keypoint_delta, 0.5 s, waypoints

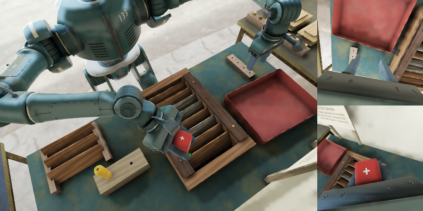R 38 492 143, 64 71 -30, -42 -1 -91, 42. L 327 555 482, 1 100 0, -86 1 -51, 56. Base. Camera 743, -7 87 49, 100 8 0

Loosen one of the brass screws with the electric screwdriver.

R502511497494503494502504512 L502501499498500500497501500 B500500500
